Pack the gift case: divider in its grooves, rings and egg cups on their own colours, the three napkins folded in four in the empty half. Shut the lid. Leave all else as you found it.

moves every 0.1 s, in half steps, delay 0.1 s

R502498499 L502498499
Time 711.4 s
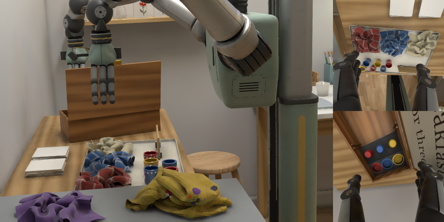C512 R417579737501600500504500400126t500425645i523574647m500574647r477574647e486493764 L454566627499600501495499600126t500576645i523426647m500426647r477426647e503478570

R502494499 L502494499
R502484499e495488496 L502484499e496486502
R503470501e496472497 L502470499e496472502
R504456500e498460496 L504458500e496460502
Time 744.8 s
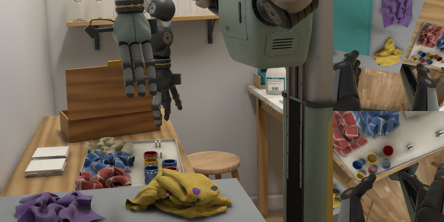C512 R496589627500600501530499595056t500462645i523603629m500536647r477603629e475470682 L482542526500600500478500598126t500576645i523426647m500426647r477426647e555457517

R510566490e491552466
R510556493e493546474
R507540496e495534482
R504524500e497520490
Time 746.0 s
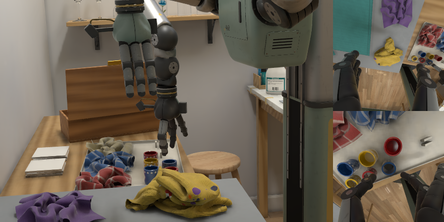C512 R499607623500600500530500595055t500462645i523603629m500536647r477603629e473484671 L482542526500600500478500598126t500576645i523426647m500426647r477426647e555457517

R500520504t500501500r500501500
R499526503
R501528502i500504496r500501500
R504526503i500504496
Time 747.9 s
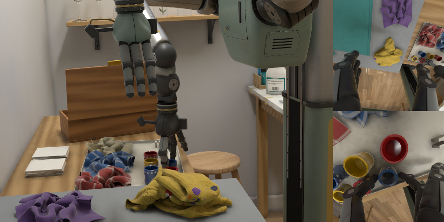C512 R499619624500600500530500595044t500468645i523598633m500530647r477602629e472494669 L482542526500600500478500598126t500576645i523426647m500426647r477426647e555457517

Rt500505500m500495500
Rt500503499i500504496m500496499
Rt500506498i500502498m500489497r500498502
Rt500510497i500499501m500483495r500494505
Rt500511497i500496503m500483495r500492506
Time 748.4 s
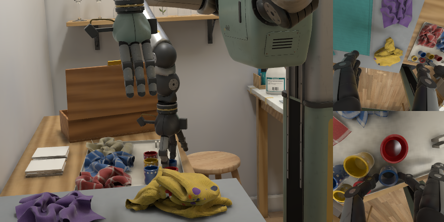C512 R499619624500600500530500595039t500470645i523598633m500527647r477602630e472494669 L482542526500600500478500598126t500576645i523426647m500426647r477426647e555457517

Rt500512497i500495504m500483495r500493506
Ri500495504r500494505
Ri500494504r500493504
Ri500496502m500483495
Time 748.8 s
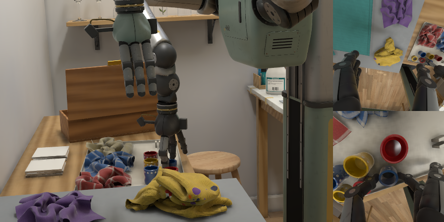C512 R499619624500600500530500595037t500471645i523593637m500526647r477595636e472494669 L482542526500600500478500598126t500576645i523426647m500426647r477426647e555457517

hold
Ri500496502
Ri500493504
R501494502
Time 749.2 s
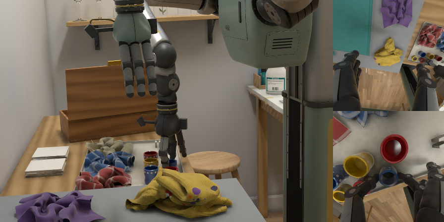C512 R499619624500600500530500595037t500471645i523588640m500526647r477584643e472494669 L482542526500600500478500598126t500576645i523426647m500426647r477426647e555457517

R501486502
R502476504i500497502
R502464504
R498446505
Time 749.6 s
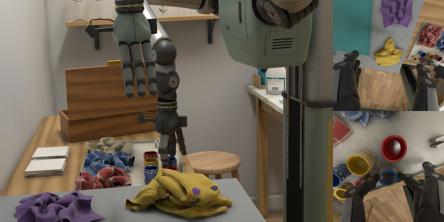C512 R499616624500600500530500595037t500471645i523582644m500526647r477584643e472492670 L482542526500600500478500598126t500576645i523426647m500426647r477426647e555457517

R497432506i500500499
R490420512e506434533
R485414519e508430544
R477414528499504498500i500497501e509434559
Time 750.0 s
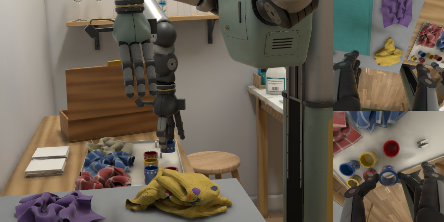C512 R497602625500600500530500595037t500471645i523580644m500526647r477584643e473481675 L482542526500600500478500598126t500576645i523426647m500426647r477426647e555457517

R466420539500508500500
R455428547500512500500
R448434555500516500500
R445436559500516500500
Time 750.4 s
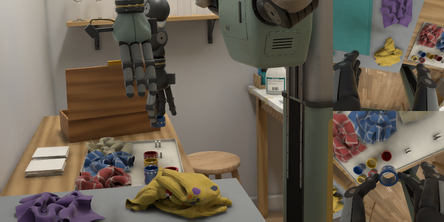C512 R490585632500600500535500594037t500471645i523578645m500526647r477584643e474467690 L482542526500600500478500598126t500576645i523426647m500426647r477426647e555457517

R442436561502516499500
R444438560502516499500
R444440560500516500500e527472572
R444440560500516500500
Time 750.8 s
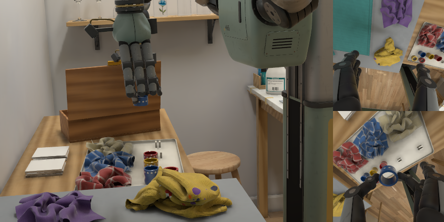C512 R477572645500600500547500588037t500471645i523577645m500526647r477584643e478460709 L482542527500600500478500598126t500576645i523426647m500426647r477426647e555457517

R446440561500516500500
R445442566500516500500
R447450570501514502500
R450458577501514502500e529490550
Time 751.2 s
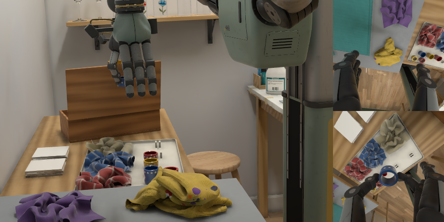C512 R465559658500600499557500582037t500471645i523577645m500526647r477584643e485456725 L482542526500600500478500598126t500576645i523426647m500426647r477426647e555457517

R455468581502512499500e527494547
R454472588502512499500e524500549
R455476590500512500500e523506547
R456478592501512502500e523506542
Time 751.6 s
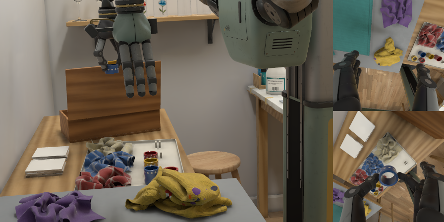C512 R454552675500600500564500576037t500471645i523577645m500526647r477584643e491455736 L482542527500600500478500598126t500576645i523426647m500426647r477426647e555457517

R458478591501510502500e521506534
R457478589501510502500e517504527
R458480591502510499500
R459484592502508499500
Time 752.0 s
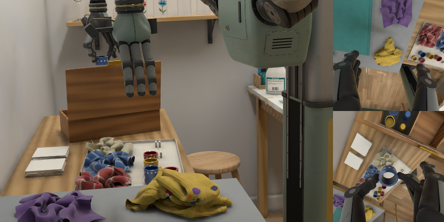C512 R444547694500600499570501571037t500471645i523577645m500526647r477584643e497456746 L482542527500600500478500598126t500576645i523426647m500426647r477426647e555457517

R460490590501504502500
R461494592501502502500
R464498594
R469510587
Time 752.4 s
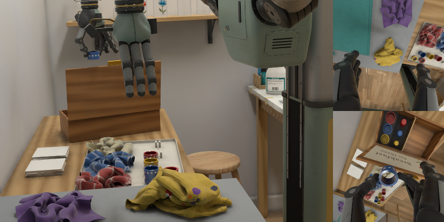C512 R435545714500600499573500568037t500471645i523577645m500526647r477584643e499458751 L482542527500600500478500598126t500576645i523426647m500426647r477426647e555457516

R475526577
R484548568
R494566557
R501580549
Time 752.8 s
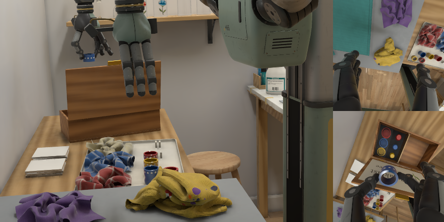C512 R429551731500600499573500568037t500471645i523577645m500526647r477584643e498464755 L482542527500600500478500598126t500576645i523426647m500426647r477426647e555457516

R505588543e491564530
R505588538e492576532
R505588536e494572526
R505582527e492560515
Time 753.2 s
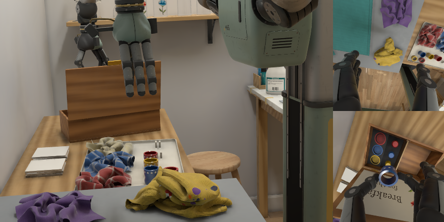C512 R429570741500600500573500568037t500471645i523577645m500526647r477584643e497478762 L482542527500600500478500598126t500576645i523426647m500426647r477426647e555457516

R505576518e492556511
R503572510501502502500e492550506
R502566504e488542499
R503556501e490536498
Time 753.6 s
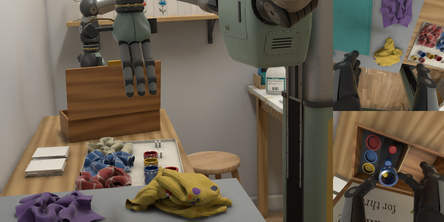C512 R429587746500600500574500568037t500471645i523577645m500526647r477584643e496490765 L482542527500600500478500598126t500576645i523426647m500426647r477426647e555457516

R502548499
R502534499
R503518496
R504506498
